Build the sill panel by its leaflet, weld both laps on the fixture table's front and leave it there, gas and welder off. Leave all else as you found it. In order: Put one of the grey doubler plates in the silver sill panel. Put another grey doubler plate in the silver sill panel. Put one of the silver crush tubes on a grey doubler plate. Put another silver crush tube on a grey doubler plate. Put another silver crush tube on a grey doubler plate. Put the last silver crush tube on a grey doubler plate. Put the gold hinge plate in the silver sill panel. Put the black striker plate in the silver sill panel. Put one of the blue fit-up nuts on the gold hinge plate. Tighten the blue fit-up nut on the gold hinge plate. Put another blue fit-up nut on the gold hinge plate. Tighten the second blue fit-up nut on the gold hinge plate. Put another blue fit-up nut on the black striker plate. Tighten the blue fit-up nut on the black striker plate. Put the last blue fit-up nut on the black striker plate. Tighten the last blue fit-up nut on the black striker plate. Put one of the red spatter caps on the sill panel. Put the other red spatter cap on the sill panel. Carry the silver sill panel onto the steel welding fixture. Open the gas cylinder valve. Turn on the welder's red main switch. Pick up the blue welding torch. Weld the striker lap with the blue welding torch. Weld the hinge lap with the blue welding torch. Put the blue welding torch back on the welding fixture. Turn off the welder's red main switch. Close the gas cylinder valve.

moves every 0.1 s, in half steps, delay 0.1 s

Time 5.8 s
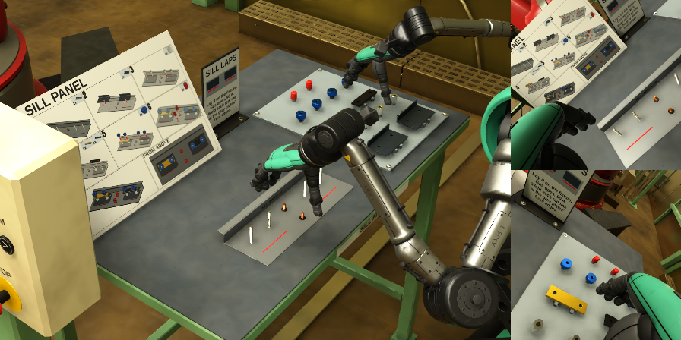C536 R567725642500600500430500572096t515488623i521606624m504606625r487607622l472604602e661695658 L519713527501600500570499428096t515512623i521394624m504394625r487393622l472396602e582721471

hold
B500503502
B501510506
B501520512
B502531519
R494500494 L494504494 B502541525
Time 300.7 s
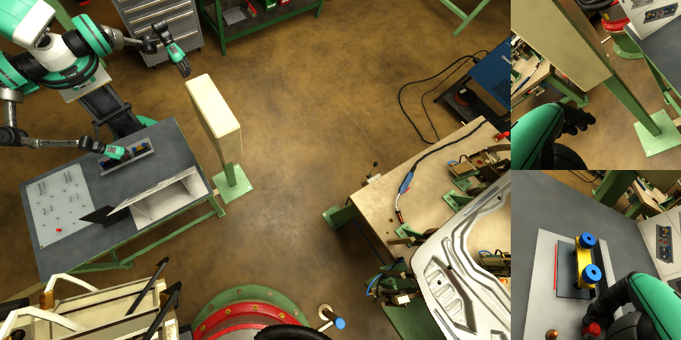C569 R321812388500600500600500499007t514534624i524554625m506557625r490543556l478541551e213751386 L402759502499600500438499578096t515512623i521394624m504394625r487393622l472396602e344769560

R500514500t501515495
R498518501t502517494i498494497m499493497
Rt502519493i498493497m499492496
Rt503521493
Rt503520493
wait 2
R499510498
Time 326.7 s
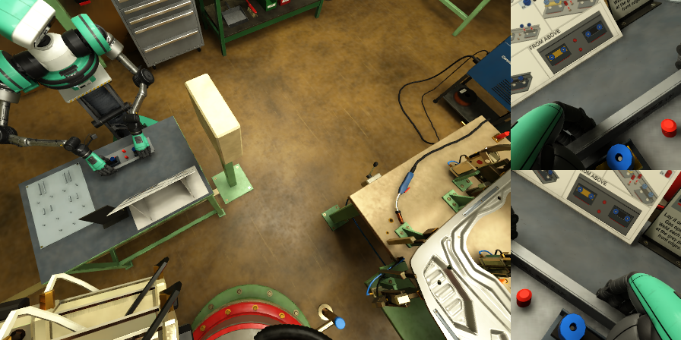C569 R303813373515598515559503419054t515510624i521587627m504572626r487576622l473583609e196753391 L341813396479598495460497592053t516491624i521418625m504428625r488428621l473413610e341781505

Rm501483495l500497500 Lm500510498
Rr500501500
Rr500497500
R501496497r500496500l501497501 L500494500m500510497
R501488497r500499500 L500484500
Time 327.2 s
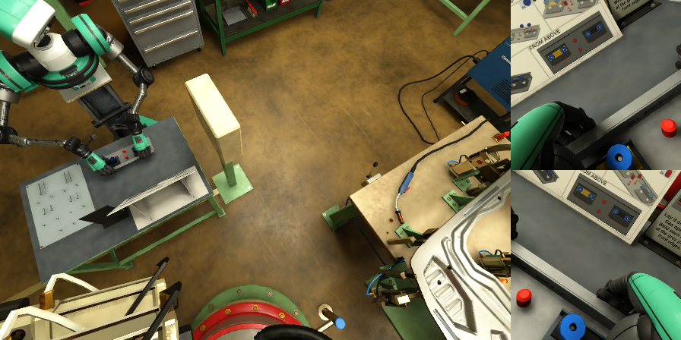C569 R303813373515598515559503419054t515510624i521587627m504572625r487576622l472582609e196753391 L341813396479598495460497592053t516491624i521418625m504428625r487428621l473413610e341781505

R501476497r500503500 L500474500
R503466501l500498500 L501464502
R503460507l500498500 L502464510
R506460515499498503500r500497500e509484490 L504466520497498503500t500464493
R510460519498496505500i501493500r500496499l501497500 L506470530496496506500
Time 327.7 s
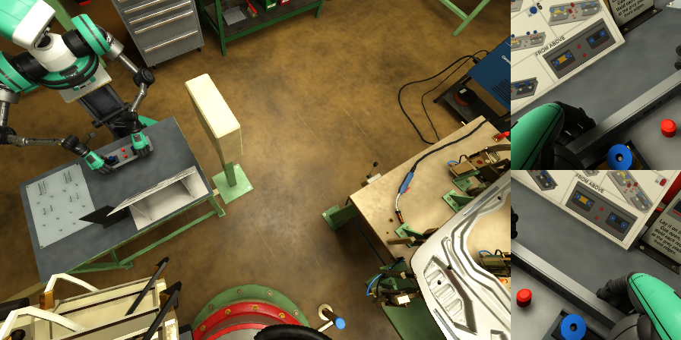C569 R303808374516598514559502419054t514511624i521587627m504572626r487578622l472583609e195752390 L341808396480598494460497592053t516491624i521418625m504429625r487428621l473412610e342780504

R517460530495492509500r500498500 L511476541494492507500
R522458536496490510500r500503500 L514476548494492507500
R524458542496490510500l500496501 L516476552495492509500
R524458542496492510500r500501500 L516474552495492509500
R524460542496492510500t501534493r500496500 L514476553495492509500
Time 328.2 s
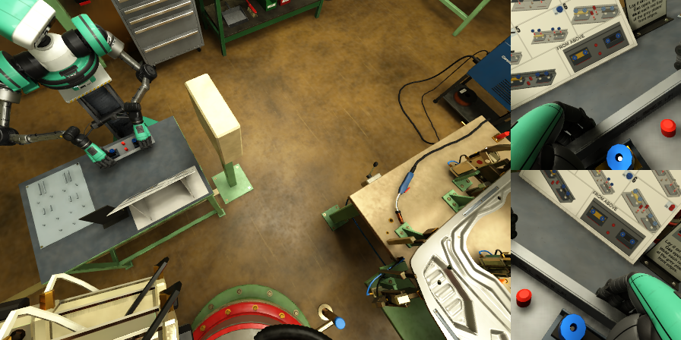C569 R308800381508599511564503423054t514511624i522587627m504572626r487578621l473583609e201751388 L345803406474596488454499589053t515491624i521418625m504429625r487428621l473412610e343782514

R523460540495490509500l501498500 L513478551495492509500
R520466533497492508500i499494501r500499500 L509480542495494509500t500464493
R513472525499494507500r500503500 L507484532496496506500
R506482515l500497501 L503488518
Ri500492500r500501500
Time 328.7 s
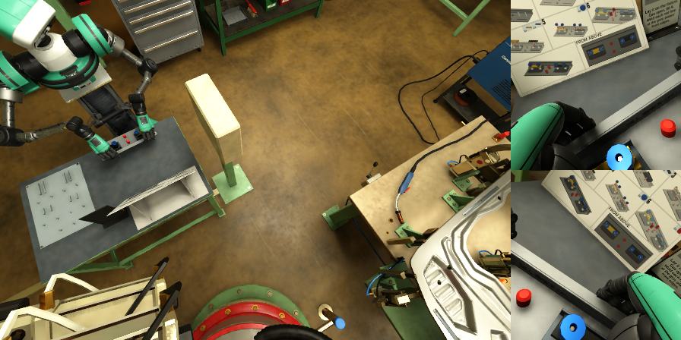C569 R313793389502600507569504428054t515511624i521588627m504572626r487577621l473583609e210751387 L347800416469593482448499586053t515491624i521418625m503429625r487428621l473412610e343782526

R498494501501500502500r500497500
Rl500499500
Rr500499500
Rr500503500
Rl500498500
Rr500501500
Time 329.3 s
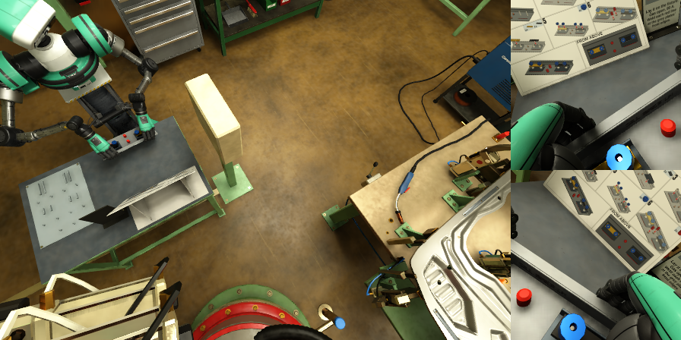C569 R313793389501600507569504428054t515511624i521587627m504572626r487577621l473584609e211751387 L347800416469593482448499586053t515491624i521418625m503429625r487428621l473412610e343782527

Rr500496500l500497500
hold
Rr500499500
Rt501534493r500503500l501496501
hold
Rl501497500 Li499520498
Rr500498500l500499500
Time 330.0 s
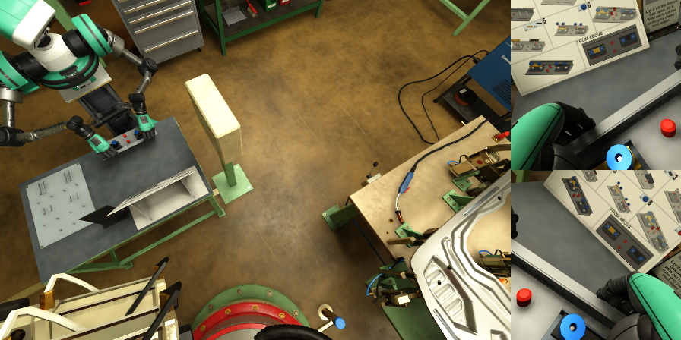C569 R313793389501600507569504428054t515511624i521587627m504572626r487578621l473583609e211751387 L347800416469593482448499586053t515491624i521418625m503429625r487428621l473412610e343782527

Rr500496500l500498500
Rr500498500l500497500
Rr500502500
Rm500482494r500503500 Li501520497
Rl501496501 Lt500464493
Rr500498500
Rr500496500
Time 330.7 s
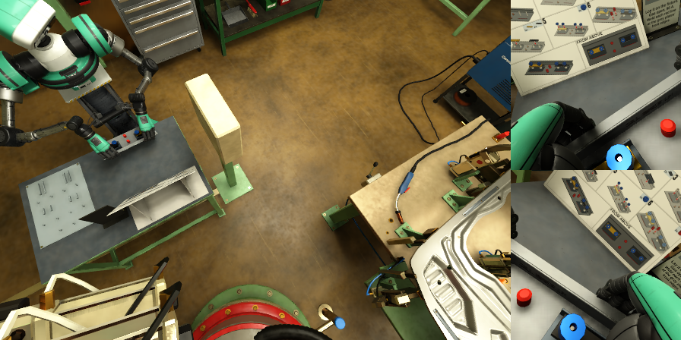C569 R313793389501600507569504428054t515511624i521587627m504572625r487578621l473582609e211751387 L347800416469593482448499586053t515491624i520418625m503429625r487428621l473412610e343782527

Rm501483495r500497500l500498500
Rr500503500
hold
Rl501497500
Rr500497500 Lm501509498 B500503500
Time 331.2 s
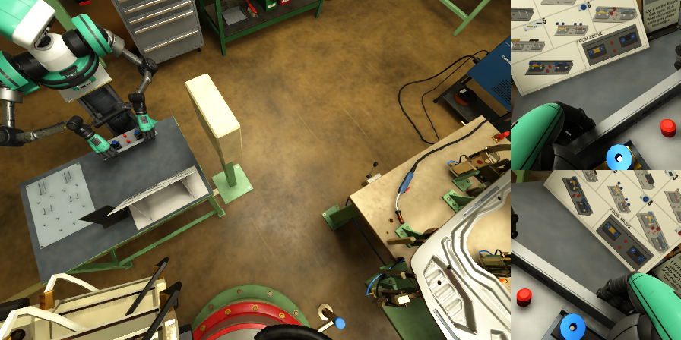C569 R313793389501600507569504428054t515511624i521587627m504572625r487578621l473583609e211751387 L347800416469593482448499586053t515491624i520418625m503429625r487428621l473412610e343782527

Rr500495500 B500506500
Rr500497500 B500510500
Rr500503500l500497501 B501514500
L500492504 B501518500
B501521500
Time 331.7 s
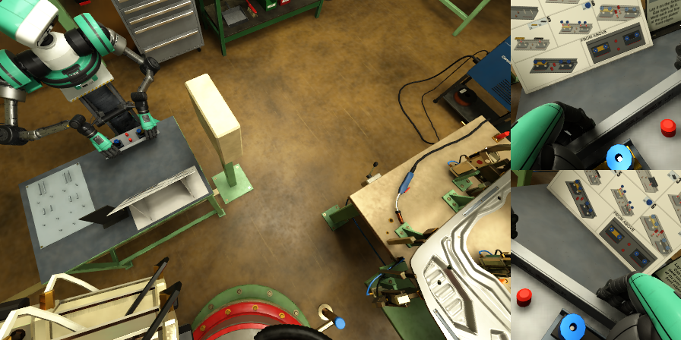C569 R316793392502600507569504428054t515511624i521587627m504572625r487577621l473583609e214751389 L351800419469594482448499586053t515491624i520418625m504428625r487428621l473412610e346782529

Rr500497500l501498500 B500524500
Rr500495499 B501528500
Rr500498500 B501531500
Rr500503500l500497500 Lt499464493 B501535500
B501538500
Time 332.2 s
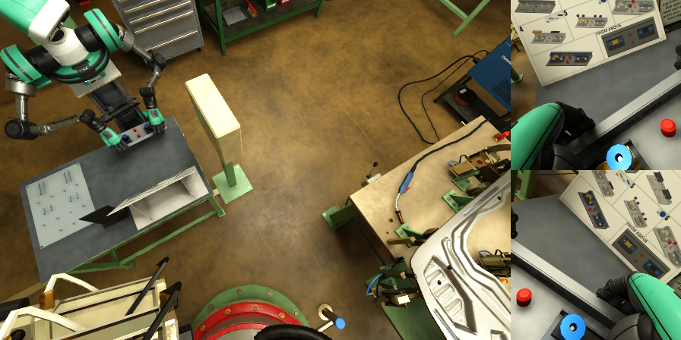C569 R327793400502600507569504428054t515511624i521587627m504572625r487575621l473583609e224751396 L362800427469594482448499586053t515491624i520418625m504428625r487428621l473412610e356782537

Rr500502500 B502541499
Rr500497500l500497501 B502544499
Rr501496500 B501547500
Rr500498500 B501550500
Rr500503500l501498500 B502553500
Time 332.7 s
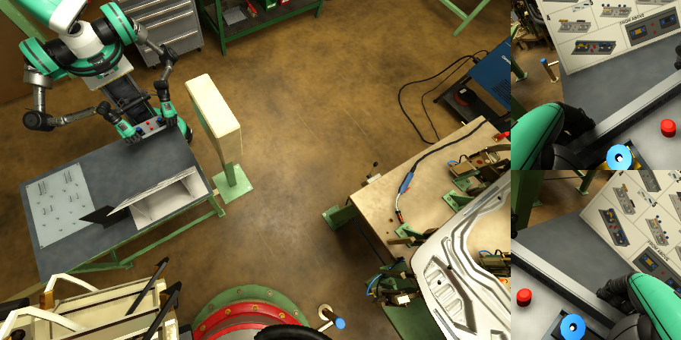C569 R345793413501600507569504428054t515511624i521587627m504572625r488575621l472583609e241751409 L379800440469594483448499586053t515491624i520418625m504428625r487428621l473412610e373782549

B502556499
Rr500502500 B502558500
R501494502r500497500 B502560500
Rr500496500 Lt500464493 B502562500
Rr500498500 B502564499
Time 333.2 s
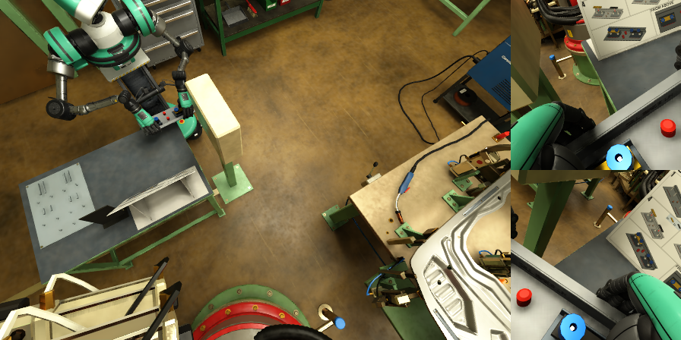C569 R368793430501600507569504428054t515511624i521587627m504572625r487576621l473583609e263751426 L402800457469593482448499586053t515491624i520418625m504428625r487428621l473412610e396782566

Rr500503500 B502566499
B502567500
Rr500502500 B502569500
Rr500497500 B503570500
Rr500496500 B503572499
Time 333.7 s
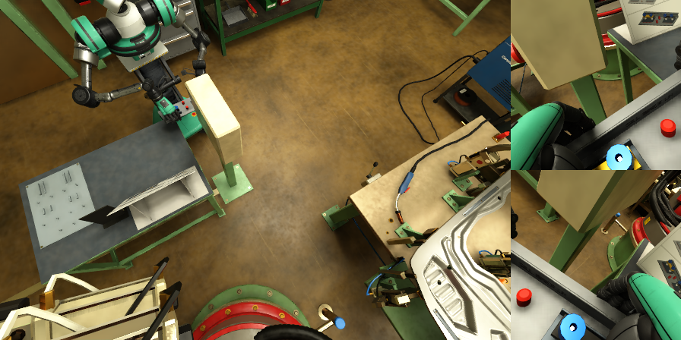C569 R394793450502600507569504428054t515511624i521587627m504572625r487578621l473583609e290751446 L429800477469593483449499586053t515491624i520418625m504428625r487428621l473412610e422782586

Rr500498500 B502572500
Rr500503500 B502574500
B502574500
Rr500502500 B503575499
Rr500497500l500497500 B503574499
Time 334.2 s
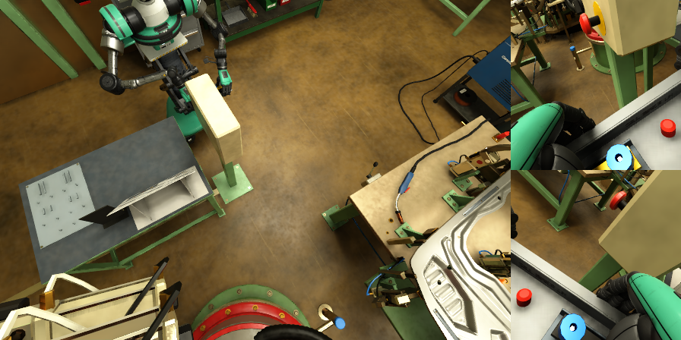C569 R424793472501600507569504428054t515511624i521587627m504572625r487578621l473583609e319751468 L458800499469593483449499586053t515491624i520418625m504428625r487428621l473412610e452782607

Rr500496500 B503574500
Rr500498500 B502574500
Rr500503500l500497501 B502575500
Rl500496501 B502574499
Rr500502500l501497500 B503573499
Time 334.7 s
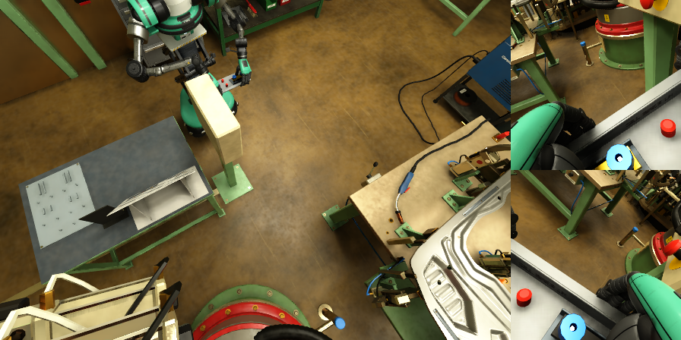C569 R454793494502600507569504428054t515511624i521587627m504572625r487577621l472583609e349751490 L488800521469593483449499586053t515491624i520418625m504428625r487428621l473412610e482782630

Rr500497500l501498500 B503572499
Rr500496500 B503571500
Rr500498500l500497501 B502570500
Rr500503500 B502569500
Rl500497500 B502567500
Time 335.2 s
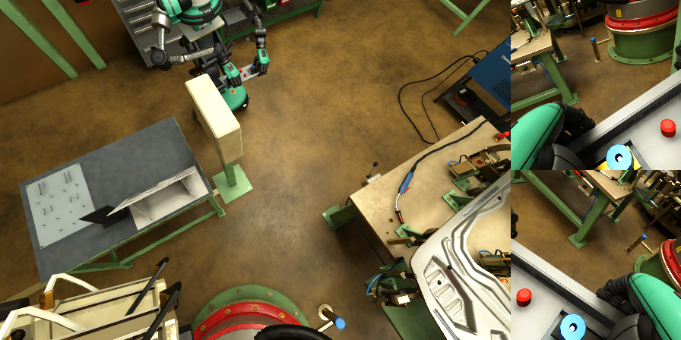C569 R482793515501600507569504427054t515511624i521587627m504572625r487576621l473583609e378751512 L517800542469593483449499586053t515491624i520418625m504428625r487428621l473412610e511782651

Rr500502500l501499500 B502565500
Rr500497500l501498500 B502563499
Rr500496500 B502561499
Rr500498500 B502559500
Rr500503500 B502557500
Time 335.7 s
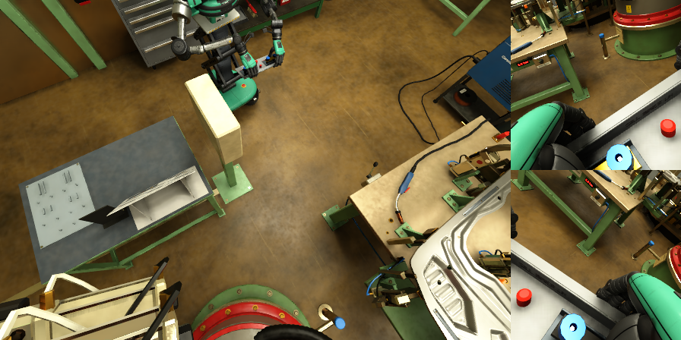C569 R508793534501600507569504427054t515511624i521587627m504572625r487575621l473583609e403751531 L543800561469593483449499586053t515491624i520418625m504428625r487428621l473412610e537782670

B502555500
Rr500502500 B502552500
Rr500497500 B502549500
Rr500495500l500497500 B501546499
Rr500498500 B501543499
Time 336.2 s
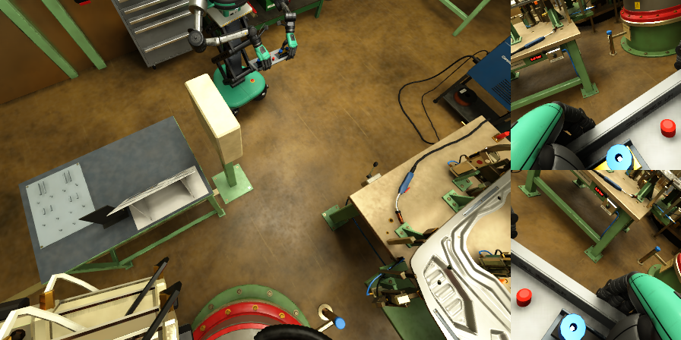C569 R529793550501600507568504427054t515511624i521587627m504572625r487576621l473583609e425751547 L564800577469593483449499586053t515491624i520418625m504428625r487428621l473412610e559782686

Rr500503500 B501540500
Rm500482494l500497501 B502536500
B501533500
Rr500497500 B501530500
Rm501483495r500496500l501498500 B501527500
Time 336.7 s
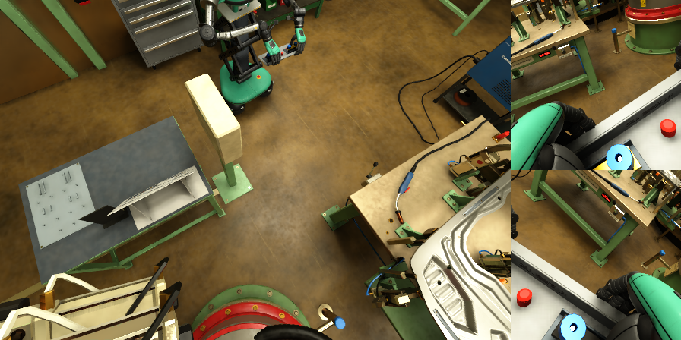C569 R544793561501600507569504427054t515511624i521587627m503572625r487578621l472583609e441751559 L579800588469593483449499586053t515491624i520418625m504428625r487428621l473412610e575782697

Rr500498500 B501523500
Rr500503500 B500520500
B500516500
B501512500
Rr500497500 B501508500
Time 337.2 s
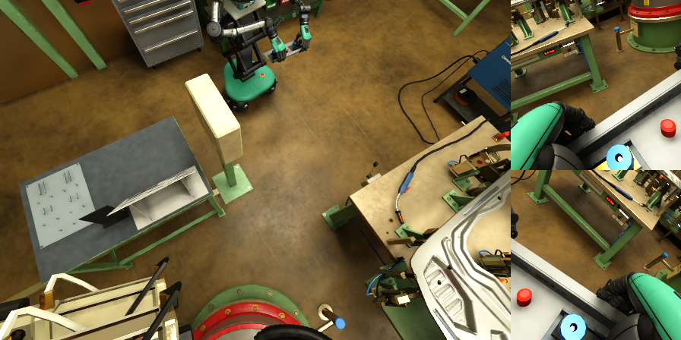C569 R553793568501600507568504427054t515511624i521587627m504572625r487578621l473583609e450751566 L587800594469593483449499586053t515491624i520418625m504428625r487428621l473412610e584782704

Rr500495499 B500505500
Rr500498500
Rr500503500
hold
Rr500502500
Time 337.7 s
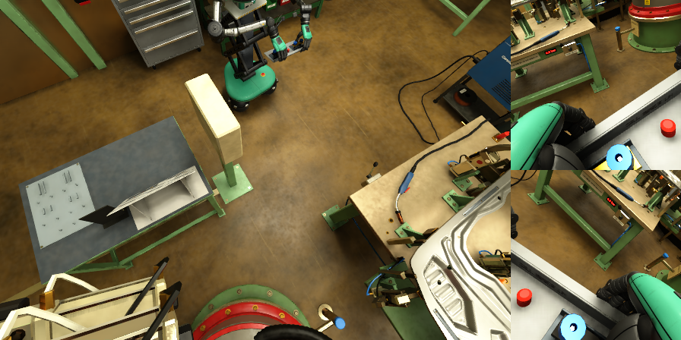C569 R554793568502600507569504427054t515511624i521587627m504572625r487577621l473583609e452751567 L589800595469593483449499586053t515491624i520418625m504428625r487428621l473412610e586782706

Rr500497500
Rr501496500
Rr500498500
Rr500503500
hold
Rr500502500
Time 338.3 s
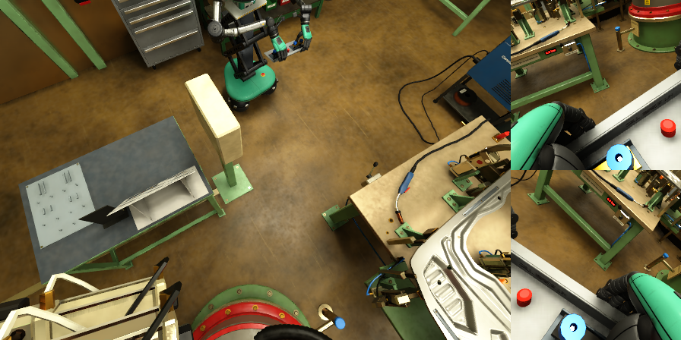C569 R554793568502600507569504427054t515511624i521587627m504572625r487576621l473583609e452751567 L589800595469593483449499586053t515491624i520418625m504428625r487428621l473412610e586782706

R499498503500500500500r500497500 L499498503500500500500
Rr500496500l500497500
Rr500498500
Rm501482494r500503500
Rl500497501
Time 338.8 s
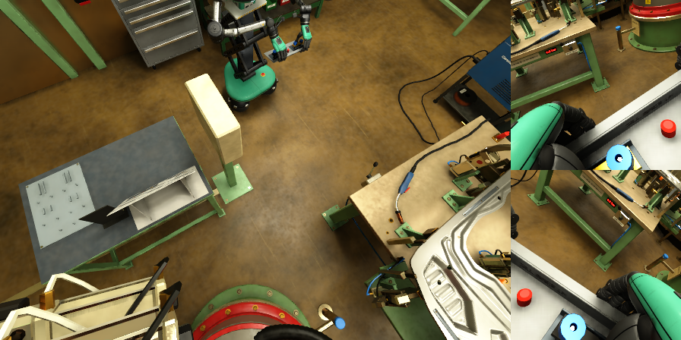C569 R554793568502600507569503427054t515511624i521587627m504572625r487576621l472582609e452751567 L589800595469593483449499586053t515491624i520418625m504428625r487428621l473412610e585782706

Rr500502500
Rr500497500
Rr500496500l501498500
Rr500498500l501499500
Rr500503500
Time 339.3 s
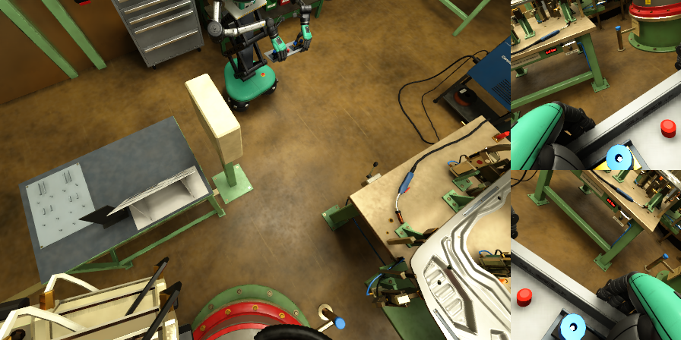C569 R554793568502600507569503427054t515511624i521587627m504572625r487575621l472583609e452751567 L589800595469593483449499586053t515491624i520418625m504428625r487428621l473412610e585782706

Rl500498500 Lt501464493
Rr500502500
Rr500497500
Rr500496500l501497500
Rr500498500
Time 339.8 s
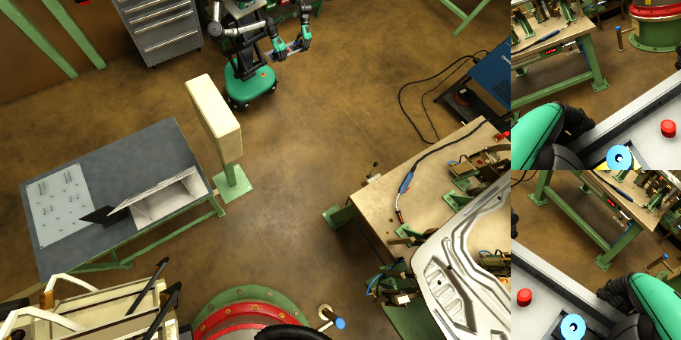C569 R554793568502600507569503427054t515511624i521587627m504572625r487576621l472583609e452751567 L589800595469593483449499586053t515491624i520418625m504428625r487428621l473412610e586782706

Rt500534493r500503500
Rl500497501
Rr500502500
Rr500497500
Rr500496500l501498500
Rr500498500l501499500
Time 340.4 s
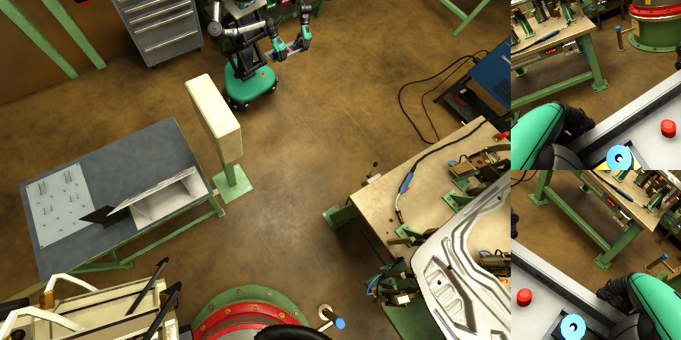C569 R554793568502600507569503427054t515511624i521587627m504572625r487577621l472582609e452751567 L589800595469593483449499586053t515491624i520418625m504428625r487428621l473412610e586782706

Rr500503500l501498500
hold
Rr500502500
Rr500497500
Rr500496500
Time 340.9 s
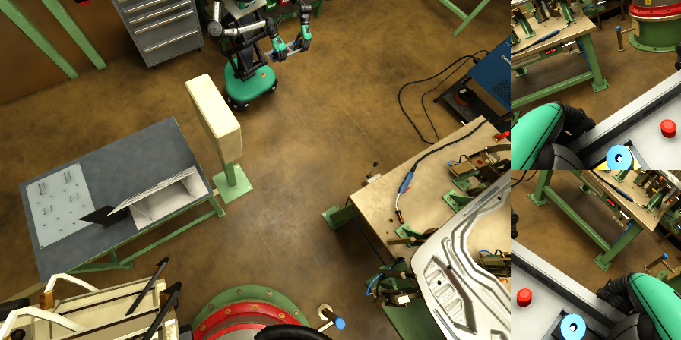C569 R554793568502600507569503427054t515511624i521587627m504572625r487578621l473583609e452751567 L589800595469593483449499586053t515491624i520418625m504428625r487428621l473412610e586782706

Rr500498500
R500494500r500503500l500498500 L500494500
R504496494505500502500 L502494495503502503500
R507498486510500504500 L508494488508502503500
R514502477516502506500r500497500l500497500 L513496479513500505500
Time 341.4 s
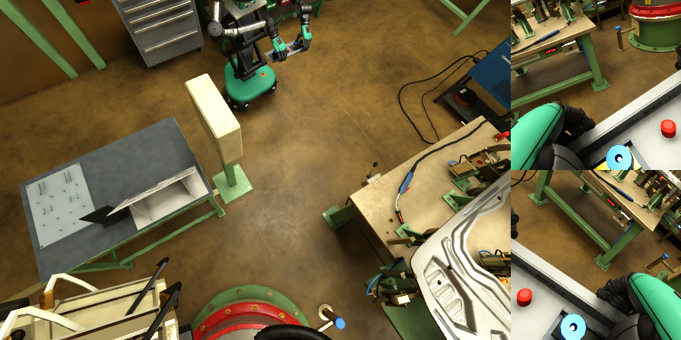C569 R554794568502600509569505427054t515511624i521587627m504572625r487578621l472583609e452751567 L589800595468593484449497586053t515491624i520418625m504428625r487428621l473412610e586782703

R518506471519502509500t501534493r500495500 L518498475518500507500
R523508466520500511500r500497500 L520498470521502508500
R524508464522500510500r500503500 L523496468521502508500
R524510464524502510500 L523496466522502510500
R522510465524502510500l501498501 L523498466524502510500
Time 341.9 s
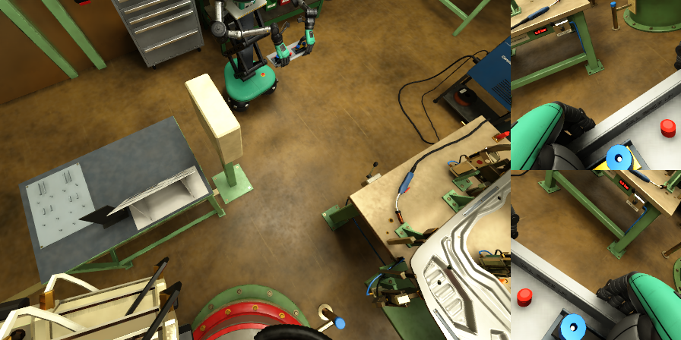C569 R559797561495597523568520429054t515511624i521587627m504572625r487576621l472582609e459751567 L593802588462593498450482585053t515491624i520418625m504428625r487428621l473412610e589778691

R522510465524502510500r500498500 L523498466524502510500
R522510465523500512500r500496500l501497501 L523498466521502508500
R523512466523500512500r500497500l501498500 L521498467521500508500
R521508467522502510500r500502500 L521498467521500508500t501464493
R520508470521502508500r500503500 L520496470521502508500
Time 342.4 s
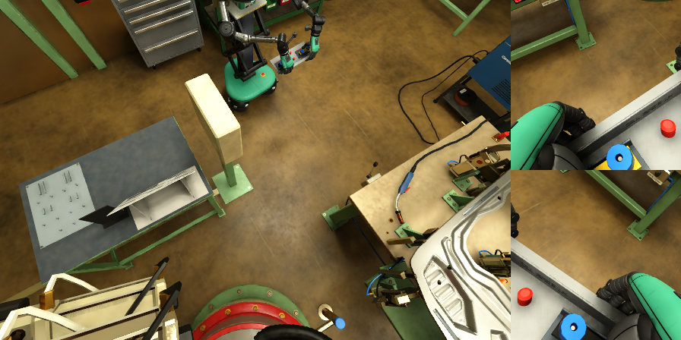C569 R564801552487590542564540435054t515511624i521587627m504572625r487575621l473583609e472750568 L599803580455588517453461579053t515491624i520418625m504428625r487428621l473412610e591770673

R516508476518502507500l500497500 L517496473518502507500
R512506482514500507500t501533493r500498500 L513496479513502505500
R508502488510500504500r500496500 L508496488508500503500r501506499
Rr500498500l501496501
R501494502501500502500r500502500 L500492500500500500500
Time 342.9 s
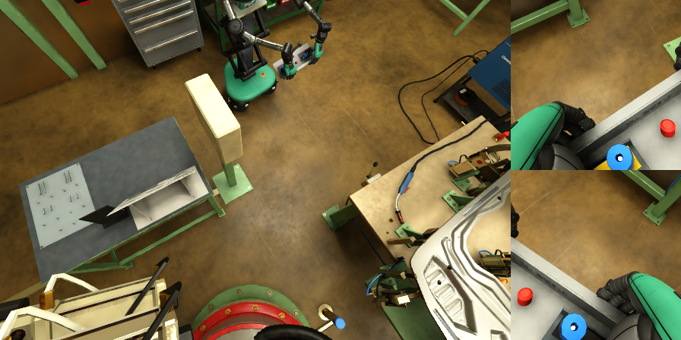C569 R568804546483582555561553441054t515512624i521587627m504573625r487576621l472583609e485748571 L603804574450581530457446573053t515491624i520418625m504428625r487428621l473412610e590759658

Rr500503500
Rr500502500l501498500 Ll499499500
Rr500498500 Lt502464493
Rr501496499
Rr500497500l500497500 B503500500
Rr500501500 B506500500
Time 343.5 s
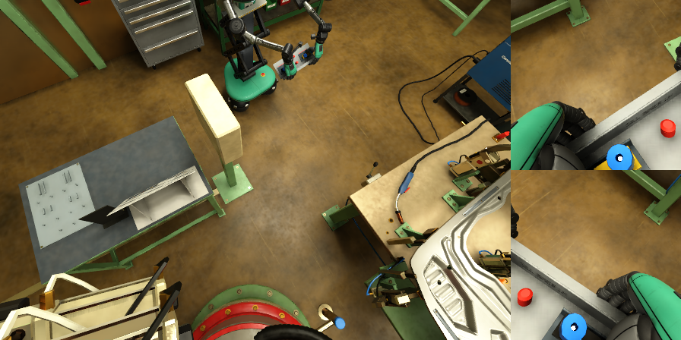C569 R569804546483582555561553441054t514512624i521587627m504573625r487576621l473583609e485748572 L603804574450581530456446572052t515491624i520418625m504428625r488428621l472412609e590758658

Rr500503501l501496501 B510501500
Rr500502500 B514501501
Rr500499500 Lt501464493 B518501501
R501494502r500497499l501498500 B521501501
Lr500506499 B524501501
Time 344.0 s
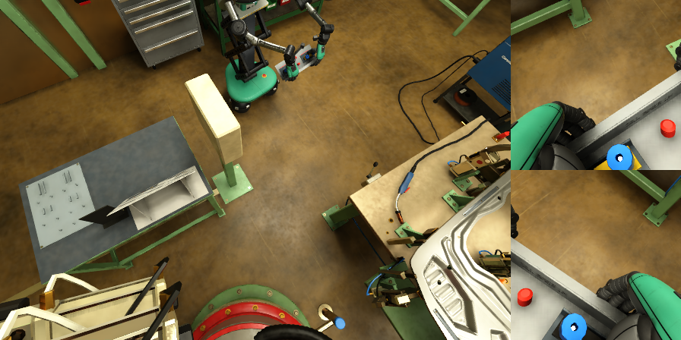C569 R572804542483582555561553441054t514512624i521587627m504573625r487578622l472583609e489748567 L607804570450581530456446572052t515491624i520418625m504428625r488428621l472411609e593758654

Rr500501500 B528501501
Rl500497501 B531501501
B534502501
Rt502532494i499492501r500498500 B536502501
Rl501498500 B538502501
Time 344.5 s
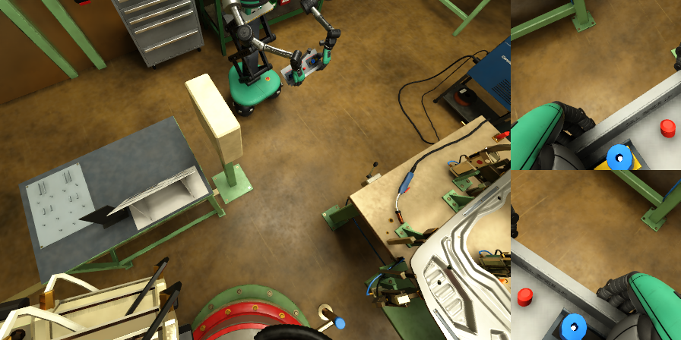C569 R582804532482582555562553441054t514512624i521587627m504573625r487577621l472584609e499748556 L616804560450581530456446572052t515491624i520418625m504428625r487428621l472411609e603758643

Rr500499500l501499500 B539501502
Ri500490500r500502500l501498500 B540502502
B541502502
Ri500491500r501500500 B542502501
Rr500497500 B543502502
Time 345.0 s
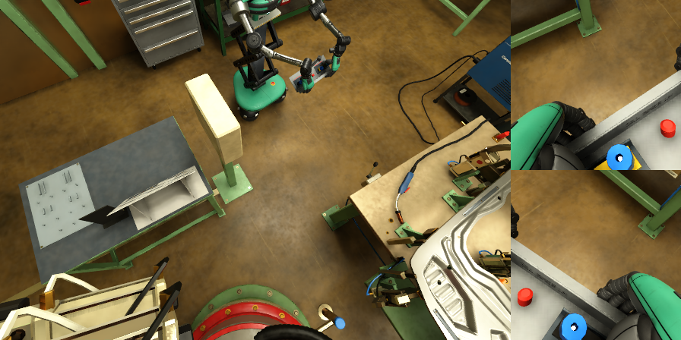C569 R596804517482582555562553442054t514512624i520587627m504573625r487578621l473584609e512748542 L630804546450581529456446572052t515491624i520418625m504428625r487428621l472411609e616758629

B543502501
Rr500499500l500497500 B542502501
Rr500503500 B540502501
B539502502
Rr500499500l501496501 B538501502
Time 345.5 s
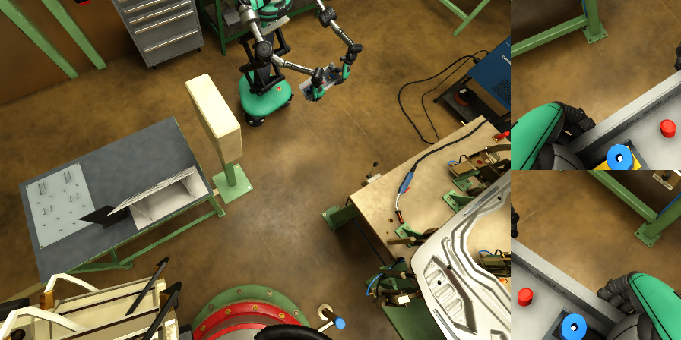C569 R611804502482582555562553442053t514512624i520587627m504573625r488577621l472583609e527748526 L645804530449581529455446572052t515491624i520418625m504428625r487428621l472411609e630758614

Rr500496500 B536501501
Rl501497500 B534502501
Rr500501500l500498500 B531502501
Rt502533493r500503500 B528501501
Rl500496501 B525501501
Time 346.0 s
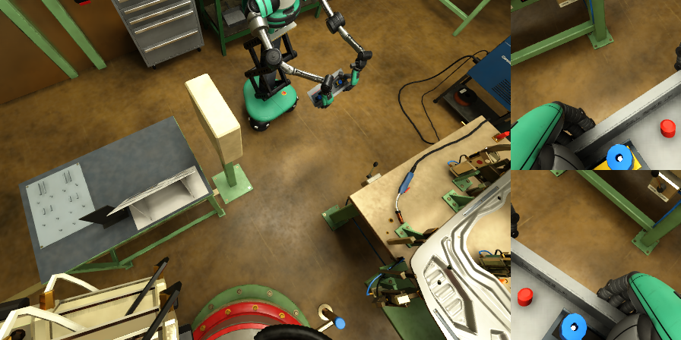C569 R623804489482582555562553442053t515512624i520587627m504573625r487576621l472583609e539748513 L657804517449581529455446571052t515491624i520418625m504428625r487428621l472411609e642758601

Ri501492501r500498500l501497500 B522501501
Rt502532494r500496500 B518501501
Rr500497500l501497500 B514501501
Ri500491500r500502500l500496501 B511501501
Rr500503500 B507500500
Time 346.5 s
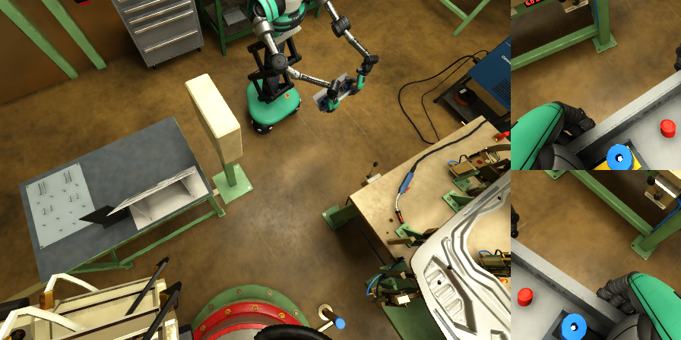C569 R630804481481582555563553443054t515512624i521588627m504573625r487576621l472583609e546748505 L664804510449581529455446571052t515491624i520418625m504428625r487428621l472411609e649758594

Rr500502500
Rr500497500l501497500
Rr500496500l501498500 B501500500
Rr500498500
Ri500492501r500503500l501497500 Lm501509498 B502500500
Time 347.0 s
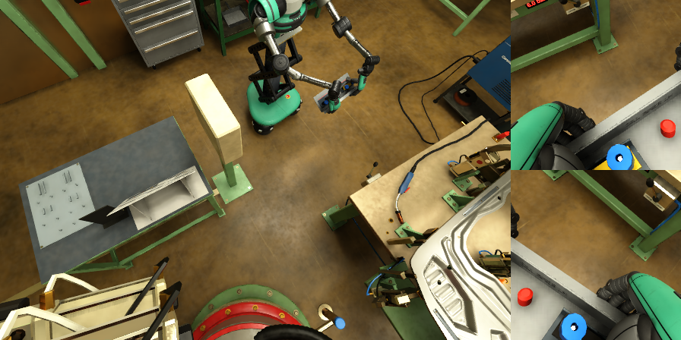C569 R631804480481582555563553443053t515512624i521587627m504573625r487576621l472583609e548748503 L665804509449581529455446571052t515491624i520418625m504428625r487428621l472411609e650758592

B503500500
Rr500501500 B504500500
Rr500496500l500496501 B504501500
B505501500
Rr500499500 B506500500
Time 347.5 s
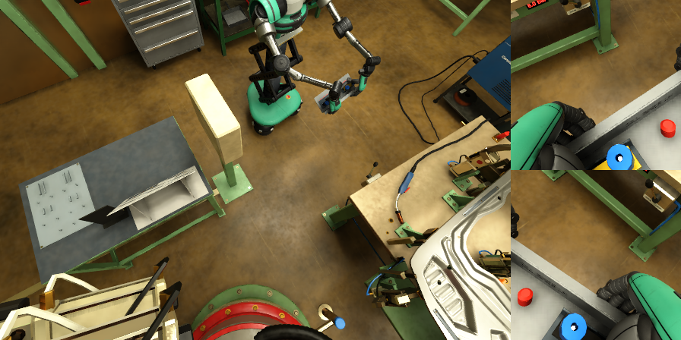C569 R633804479481582555563553443054t515512624i521588627m504573625r487577621l472583609e549748502 L666804508449581529455446571052t515491624i520418625m504428625r487428621l472411609e651758591

Rt502533493r500503500l501497500 B506500501
B507500501
Rr500501500 B508500500
Rr500497500 B508500500
Rr500496500 B508501500
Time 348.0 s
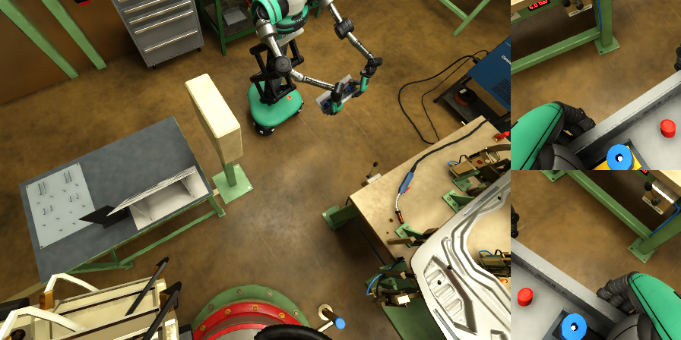C569 R635804477481582555563553443054t515512624i521588627m504573625r487578621l472583609e551748500 L669804505449581529455446571052t515491624i520418625m504428625r487428621l472411609e653758589

Rr500499500 B509501501
Rr500503500l501496501 B509500500
B509500500
Rr501500500l501497500 B510500500
Rr500496500l500498500 B511501501
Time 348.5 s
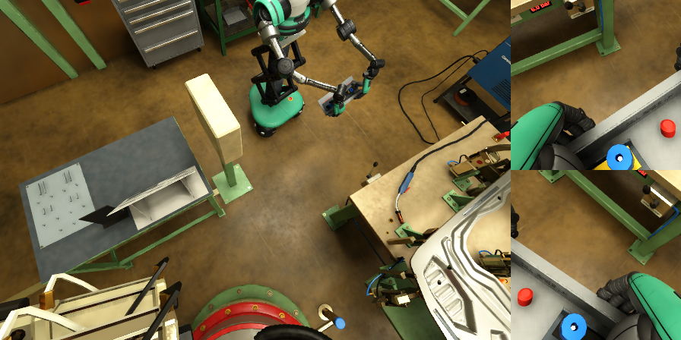C569 R638804473481582555563553443054t515512624i521588627m504573625r487578621l472583609e554748497 L672804502449581529455446571052t515491624i520418625m504428625r487428621l472411609e656758585

B511501501
Rr500501500l500496501 B511501500
Rr500503500 B511500500
B512500500
Rr500498500l501498500 B512501501
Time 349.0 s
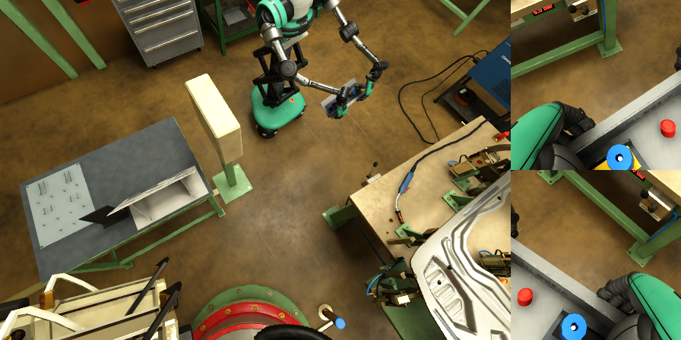C569 R642804470481582555563553443054t515512624i521588627m504573625r488577622l472583609e558748492 L676804498449581529455446571052t515491624i520418625m504428625r487428621l472411609e660758582

Rr500496499 B512501501
Rt502532494r500497500 B511501501
Rr500502500l501497500 B512500500
B512500500
Rl500496501 B512500500
